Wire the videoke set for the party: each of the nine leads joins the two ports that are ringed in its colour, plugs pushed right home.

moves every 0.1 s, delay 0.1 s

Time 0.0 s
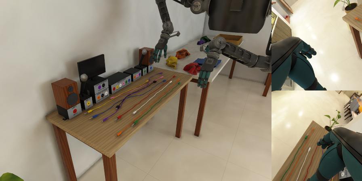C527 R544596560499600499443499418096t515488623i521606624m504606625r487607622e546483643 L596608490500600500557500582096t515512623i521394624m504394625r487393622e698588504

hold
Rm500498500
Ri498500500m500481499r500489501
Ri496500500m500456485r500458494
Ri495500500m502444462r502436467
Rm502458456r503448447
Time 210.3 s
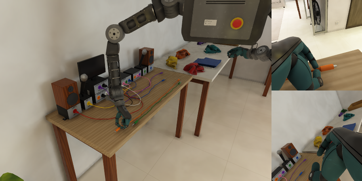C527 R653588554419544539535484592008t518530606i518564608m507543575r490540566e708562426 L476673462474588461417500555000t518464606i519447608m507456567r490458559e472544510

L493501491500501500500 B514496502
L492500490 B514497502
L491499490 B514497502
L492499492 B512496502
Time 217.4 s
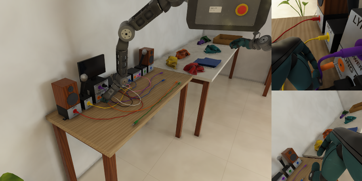C527 R659576563419544538534484593008t518530606i518564608m507543575r490540566e714549436 L439673544461585535550487586000t517463607i519448608m507455566r490458558e486544530

hold
L500500499 B499500498
L500500498500499500500 B497500496
L500500496m499501501r500500501 B495501494
L500500495500498500500 B493502492
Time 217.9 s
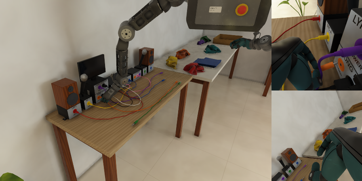C527 R659576561419544538535484592008t518530606i518564608m507543575r490540566e713549434 L439673544461585535550487586000t517463607i519448608m507456566r490458558e486544530

L500500495500497500500 B492502489
L501500493500497500500 B490503487
L501501493499497500500 B489503485
L499500492499497500500 B487503483
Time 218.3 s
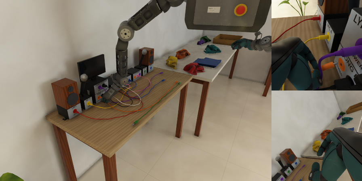C527 R659576556420544541539484591008t518530606i518564608m507543575r490540566e709549426 L439673544461585535550488586000t517463607i519448608m506456567r490458559e485544531

L502500491500497500500 B486503482
L500499491500496500500 B485503481
L499500491500496500500 B485503480
L500501491500496500500 B484503479
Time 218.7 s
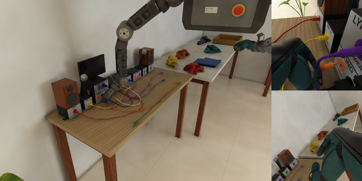C527 R659576547423544546544484589008t518530606i518564608m507543575r490540566e701549415 L439673544461585535550488586000t517463607i519448608m506456567r490458559e484544532

L501500490500496500500 B484502479
L500500490500496500500 B484502479
L500500492500496500500 B484502480
L499500493500496500500 B484502480
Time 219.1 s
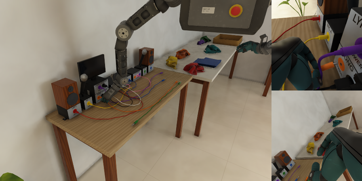C527 R660576538426544551549484586008t518530606i518564608m507543575r490540566e693549403 L439673544461585535550488586000t517463607i519448608m506456567r490458559e483544532

L499500491500496500500 B485502480
L499500493500496500500 B486501481
L499500494500497500500 B487500483
L499500494500497500500 B488501485
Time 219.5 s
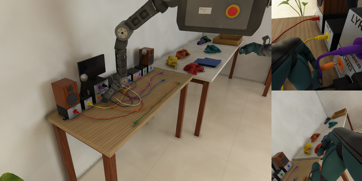C527 R660576529429544555554484583008t518530606i518564608m507543575r490540566e686549393 L439673544461585535551488585000t517463607i519448608m506456567r490458559e483544533

L498500494500497500500 B489501486
L498499497 B491500488
L501501496500498499500 B493500490
L500500498 B494500493
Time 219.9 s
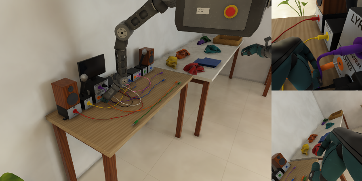C527 R659576523431544557557484581008t518530606i518564608m507543575r490540566e681549386 L440673544461585535551488585000t517463607i519448608m506456567r490458559e482544533

L498499499500499500500 B496500495
hold
hold
hold
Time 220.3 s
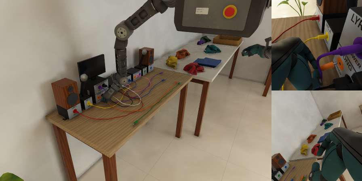C527 R659576522432544558558484580008t518530606i518564608m507543575r490540566e679549384 L439673545462585535551488585000t517463607i519448608m506456567r490458559e482544533

hold
hold
R500502500
R500505500e500505500 L500499500e496498503
R500509500e499510500 Le493498505
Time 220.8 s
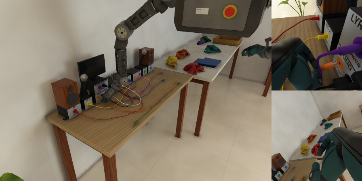C527 R659577522432544558558484580008t518530606i518564608m507543575r490540566e680550384 L439673545462585535551488585000t517463607i519448608m506456567r490458559e482543533

R500511500e499513500 Le492498506
R500514500e500515500 Le492497507
R500517500e500517500 Le491498508
R500518500e500519500 Le492498510
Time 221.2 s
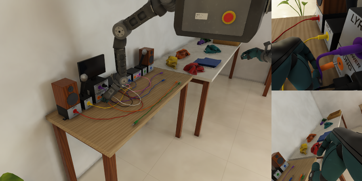C527 R659583522432544558558484580008t518530606i518564608m507543575r490540566e679556384 L439673544461585535551488585000t517463607i519448608m506456567r490458559e478543536

R500519500e499520500 Le493498511
R500521500e500520500 Le494498511
R500521500e500520500 L500500501e495498511
R500520500e500520500 Le496499511
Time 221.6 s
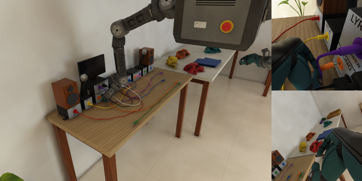C527 R659592522432544558558484580008t518530606i518564608m507543575r490540566e679565384 L439673544461585535551488585000t517463607i519448608m506456567r490458559e476542541

R500520500e500521500 Le498499512
R500519500e499521500 L500500500e499499512
R500516500e499518500 Le500500511
R500513500e499514500 Le501500509
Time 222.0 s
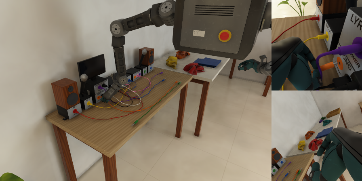C527 R659600522431544558558484580008t518530606i518564608m507543575r490540566e679573384 L439673545461585535551488585000t517463607i519448608m506456567r490458559e475542546

R500511500e500511500 L500501500e501501506
R500508500e500508500 Le501501504
R500505500e500505500
hold
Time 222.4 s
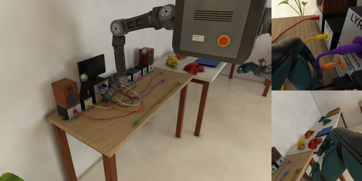C527 R659603522432544558558484580008t518530606i518564608m507543575r490540566e679577384 L439673545461585535550488585000t517463607i519448608m506456567r490458559e475542548

hold
hold
L498501500496501494500
R500500500 L496501500492502488500
L494500501491502487500
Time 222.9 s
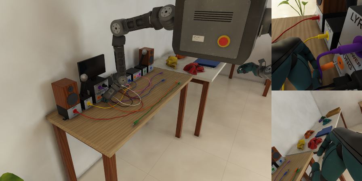C527 R659603522432544558558484580008t518530606i518564608m507543575r490540566e679577384 L439673544467589532550488586000t517463607i519448608m506456567r490458559e476540549

L495501501492501488500
L498501500495501492500
hold
Lt501495498i501504498
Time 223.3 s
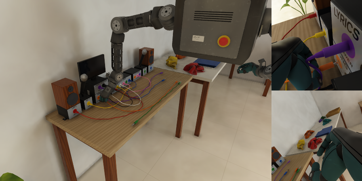C527 R659603522432544558558484580008t518530606i518564608m507543575r490540566e679577384 L438674544480595524550488586000t517463607i519448608m506456567r490458559e476538550

Lt501494497i501505497m500499499r500500499
Lt501493497i501506497m500499498r500499498
L497499501t502493496i501506496
L495498502t502492496i501507496m500500498r500499498
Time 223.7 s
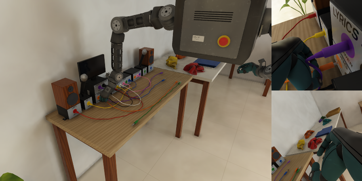C527 R659603522432544558558484580008t518530606i518564608m507543575r490540566e679577384 L438674544480595525551488586000t517463607i519448608m506455565r490458558e476538550

L494498503m500500498
L494499504
Lr500500499
L496498503
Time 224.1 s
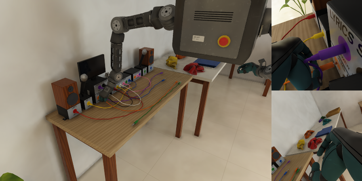C527 R660603521432544558558484580008t518530606i518564608m507543575r490540566e679577384 L437674544480595524550488586000t517463607i519448608m506455563r490457556e476538550

hold
hold
L496496503
L496495504t502493496i501506496
L496495504
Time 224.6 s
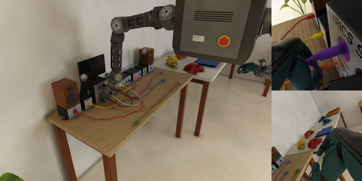C527 R660603521432544558558484580008t518530606i518564608m507543575r490540566e679577384 L437673544480595525550488586000t516463607i519448608m506455563r490457556e476538550

hold
Li501506497
Lt502494497
hold
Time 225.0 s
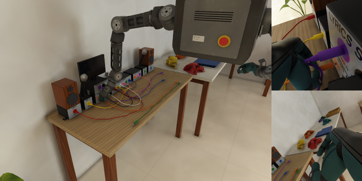C527 R660603521432544558558484580008t518530606i518564608m507543575r490540566e679577384 L437673545480595525550488586000t516463607i519448608m506455563r490457556e476537551

L496495504
L496492505
hold
hold
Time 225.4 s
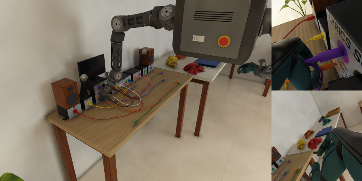C527 R660603521432544558558484580008t518530606i518564608m507543575r490540566e679577384 L437672545480595525550488586000t516463607i519448609m506455563r490457556e476536551

hold
hold
L497493506
L497489507
hold
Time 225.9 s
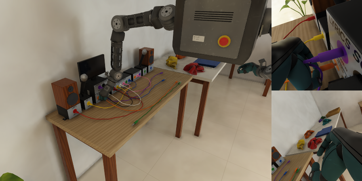C527 R660603521432544558558484580008t518530606i518564608m507543575r490540566e679577384 L437671545480595525551488586000t516463607i519447609m506455563r490457556e477535552

L496494505
hold
L496496505
hold
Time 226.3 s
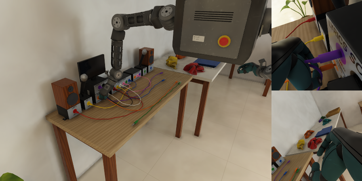C527 R660603521432544558558484580008t518530606i518564608m507543575r490540566e679577384 L437670546480595525550488586000t516463607i519447609m506455563r490457556e477534553

Lt502493496i502507495
L494495507t502491495i502509494
L492493509
L488491513
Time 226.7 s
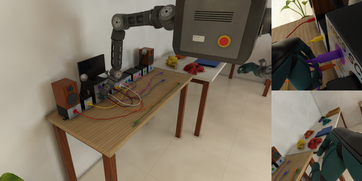C527 R660603521432545558558484580008t518530606i518564608m507543575r490540566e679577384 L437669546480595524550489586000t516463606i520446610m506455563r490457556e477534553

L484490518
L480489522i501511493
L478489524
L478490523
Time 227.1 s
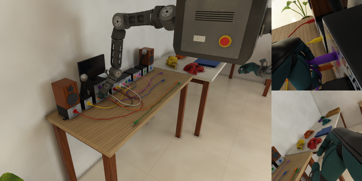C527 R661603521432545558558484580008t518530606i518564608m507543575r490540566e679577384 L436668547480595524549489586000t515462605i519445608m506455563r490457556e478532554

L480493520
L489499510
L505505491t503494498i501505498
L508505490t504497499i501502499m500500501r500500501
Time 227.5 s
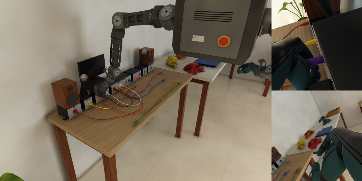C527 R659603522432544558558484580008t518530606i518564608m507543575r490540566e679577384 L434667550479594526551488585000t515460605i520451606m506455563r490457556e477533554

Lt504496499i501503499m500500502r500501502
Lt503495498i500504498m500500502
hold
Lt502493497i500505497
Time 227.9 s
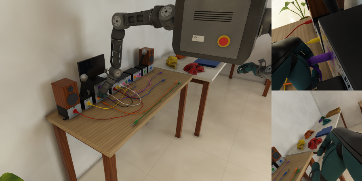C527 R659603522432544558558484580008t518530606i518564608m507543575r490540566e679577384 L435668548480595524551489586000t516461606i519451607m506456565r490458558e477533554

Li501506497
Lt502492496i501507496m500500499r500499499
hold
Lt503492496m500500498
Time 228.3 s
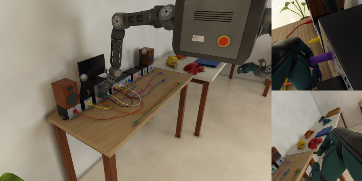C527 R659603522432544558558484580008t518530606i518564608m507543575r490540566e679577384 L435668548480595524550489586000t516460606i521451607m506455564r490457557e477533554

Lr500500499
L499500498t502495498i499503497m500500501r500501501
Lt502503500i498495500m500500506r500501505
L500500498t502509501i498487501m500499508r500500507
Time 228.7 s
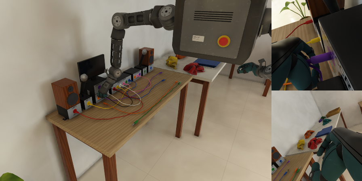C527 R659603522432544558558484580008t518530606i518564608m507543575r490540566e679577384 L435668548480595524550489586000t516460606i520450607m506456565r490458558e477533554

L500499497t502510501i499486501m500500506r500502508
L503494495502500500500t501509501i498490501m500500505r500501505
L506489492504501502500t500506500m500501504r500502503
L507494489507502505500
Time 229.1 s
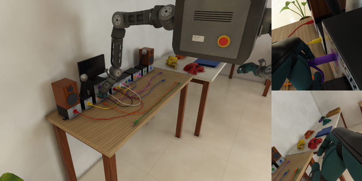C527 R659603522432544558558484580008t518530606i518564608m507543575r490540566e679577384 L437665547479594527551487585010t518472607i518437608m506456573r490459566e478530555

L507503488511502507500t500501500
L509508490513502506500t500498500
L506505496509502504500t500497500
L502501500504501501500
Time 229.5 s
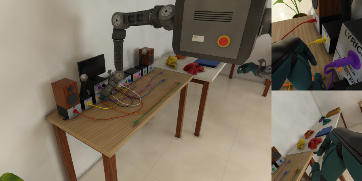C527 R659603522432544558558484580008t518530606i518564608m507543575r490540566e679577384 L439667543472587541555480581010t518471607i518436608m506456574r490460566e477533553

hold
hold
hold
L501500499
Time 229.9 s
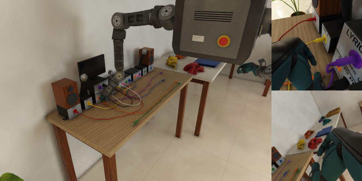C527 R659603522432544558558484580008t518530606i518564608m507543575r490540566e679577384 L439666544472587541555479581009t518470607i518436608m506456574r490460566e477533553

L507496496
L514492492
L517490491
L516491491
